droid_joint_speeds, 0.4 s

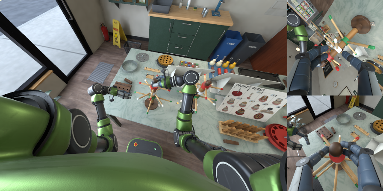R joints -9 14 122 68 -110 71, 525 18 375, 50 59 -64, 77 -64 0, 28, tips 0 -22 144, 12 22 146, -12 23 146. L joints 30 -5 120 45 -95 -130, 444 199 259, 11 -93 -35, 70 32 -63, 34, tips 0 26 145, 12 -25 147, -12 -25 147. Torso joints 729. Base. Camera 98 14 898, 49 10 -86, 20 -98 0

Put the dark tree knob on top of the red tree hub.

[0.00, -0.01, 0.00, 0.00, 0.00, -0.01, 0.90, 0.000, -0.012, 0.006, 0.000, 0.008, 0.004, 0.000, 0.007, 0.004, 0.00, 0.00, 0.00, 0.00, 0.00, 0.00, 0.73, 0.000, 0.000, 0.000, 0.000, 0.000, 0.000, 0.000, 0.000, 0.000, 0.000, 0.000, 0.000, 0.000]
